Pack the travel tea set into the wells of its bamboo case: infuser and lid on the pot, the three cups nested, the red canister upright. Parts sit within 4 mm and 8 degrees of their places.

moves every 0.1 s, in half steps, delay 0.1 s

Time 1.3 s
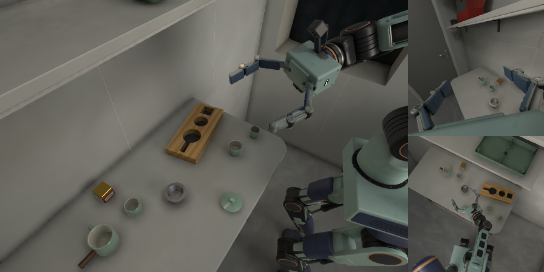C548 R519578344412524459455487589138e654524342

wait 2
R494504501500500498500
R486510502501502494500
R476518503501502490500
R468524504501502488500
R458530505502504486500
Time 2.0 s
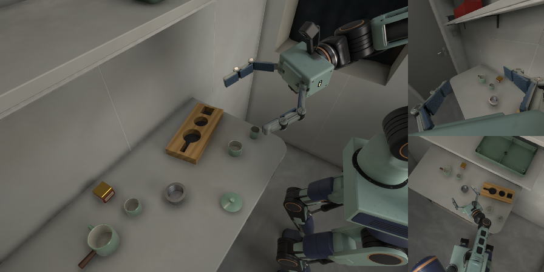C548 R514582345413530460456490589138e648522344

R452534505504506483500
R444542504504506481500
R436548503504508479500
R430552500506510479500
R425554496506510481500
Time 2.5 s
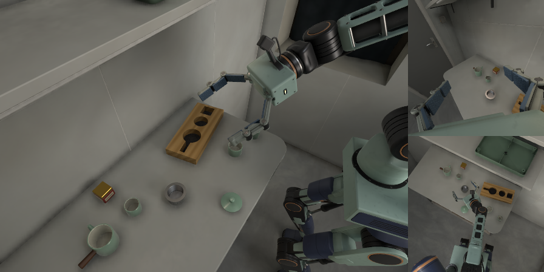C548 R498594346418547467460494591138e630520348

R419558493506512481500
R414564490506512483500
R411566480506512485500
R409566474507514487500
R410566470505514491500
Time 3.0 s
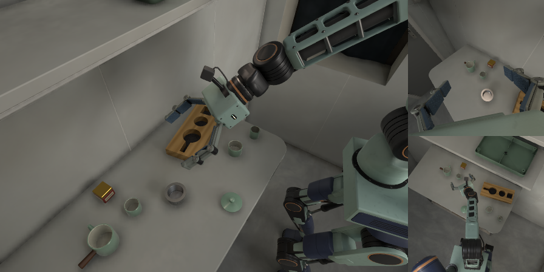C548 R474612342424562479469495595138e601523352

R413566462504514496500
R414566455504516498500
R416566451502516500500
R422564448500514500500
R428562450498514502500e418558487
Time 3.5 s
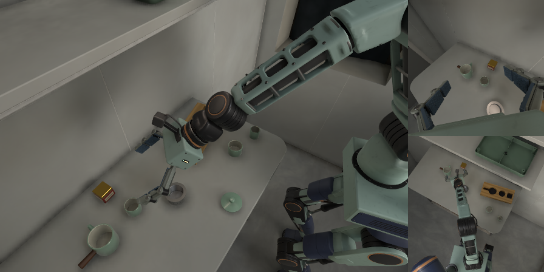C548 R451632330425565490482493598138e575536347

R436556447497514506500e428558486
R442552446495514507500e434560483
R450550449495512507500e444558484
R459548456495512507500e450556486
R467542461495510507500e458550485
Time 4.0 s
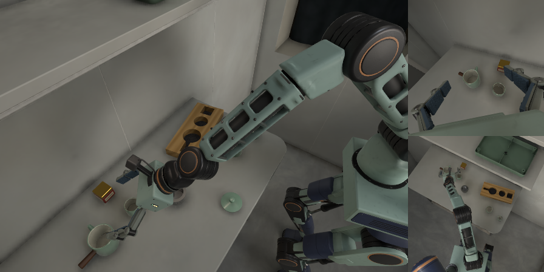C548 R436647317421561498494496600138e558552341

R474536465495508507500
R479530472497508506500
R486524479496506504500
R492516485
R495508493498502502500
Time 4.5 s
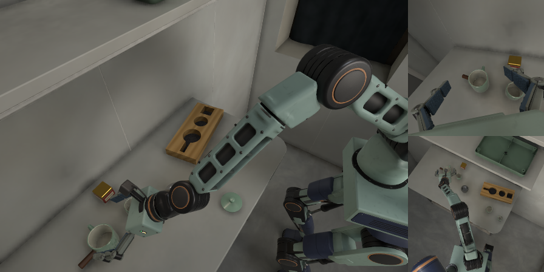C548 R431655310418558501501500600138e551561338

hold
hold
hold
hold
R494514501500500500460
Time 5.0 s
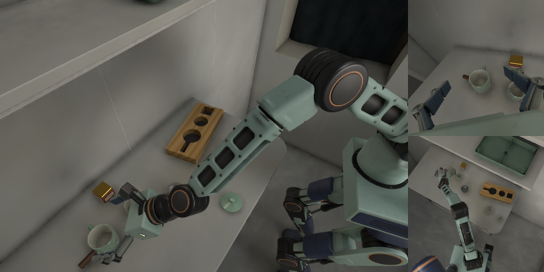C548 R431656309418557501501500600138e551561338

R488530501500500500460
R484542502500500500460
R482544502500500500461
R480542500
R482536500
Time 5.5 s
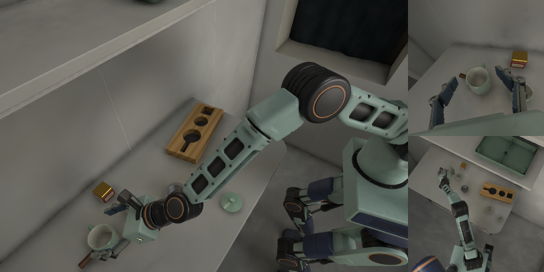C548 R426666310418558501501500600092e546571338

R488522499
R494508501
hold
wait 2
R500500500500500500466
hold
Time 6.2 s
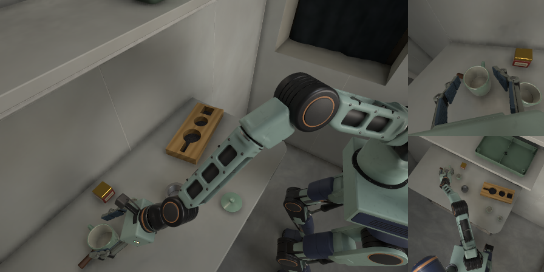C548 R425669310418558501501500600092e544574337

hold
hold
hold
hold
hold
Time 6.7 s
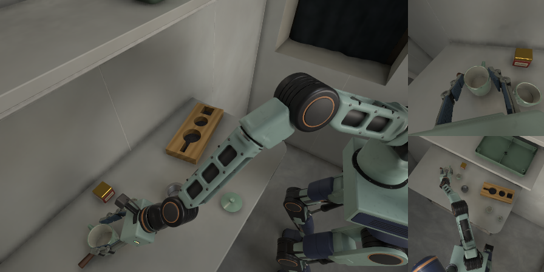C548 R425669310418558501501500600070e544574337

hold
R502476502
R505450507
R517430526500498500500
R529426547
R540442572500496502500
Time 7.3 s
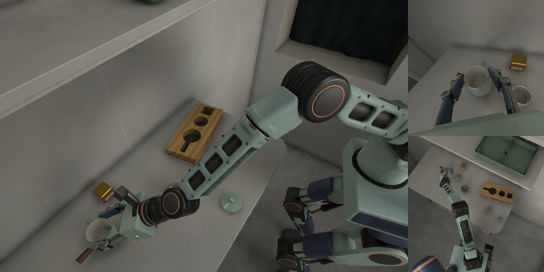C548 R427658314418558500500500600070e550562342

R550466587500496502500
R553486593500494500500
R555494594500494500500
R555496594500494500500
R555498594500494500500
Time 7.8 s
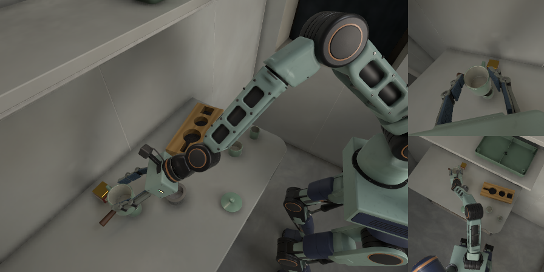C548 R441652338418557497496500600070e560551367

R555498594500494500500
R555498596500494500500
R555498596500494500500e559496592
R555498596500494500500e562502590
R555500594500494500500e569510591
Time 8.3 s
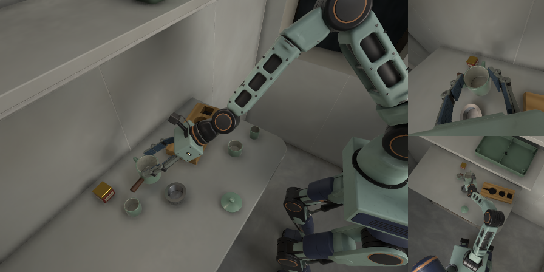C548 R457651364419558492490500600070e575549393

R555500594500494502500e575516590
R555500596500494502500e578522586
R553498597500494500500e584528581
R555500596500494500500e589536578
R555502594e591542572
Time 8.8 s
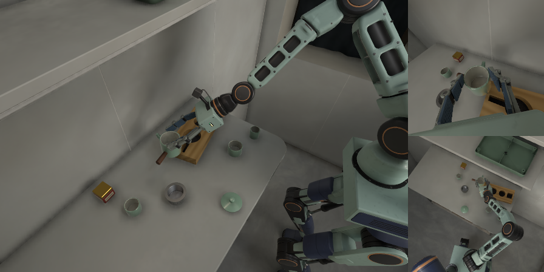C548 R473652390420558488485500599070e598556415

R553508593500496502500e588548565
R548514583
R535522560
R518526534500500500500
R506520513
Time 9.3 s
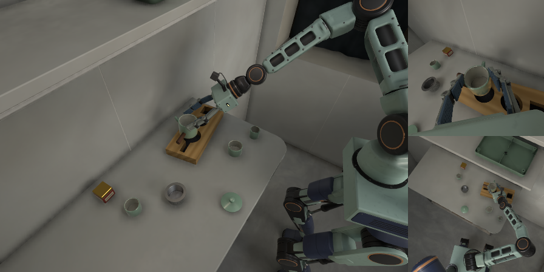C548 R485656410420557485482500598070e615568428

R502508504
hold
hold
hold
hold
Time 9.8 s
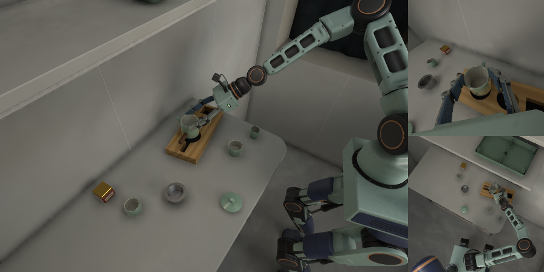C548 R486658411420558485482500598070e615568428

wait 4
R504502498500498500500
R509508495498496500500
R507518495
R502528498
R500532500
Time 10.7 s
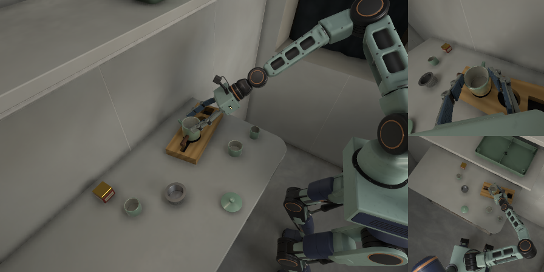C548 R487661410420558483480501598070e616572430

R500530500
R500528500
R500524500
R500514502
R500506502
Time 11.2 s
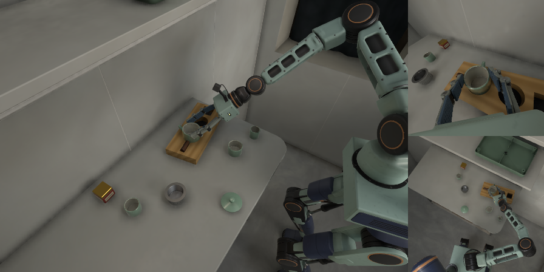C548 R487668410420558483480501598070e614577432

hold
hold
R500502500500500500514
hold
hold
hold
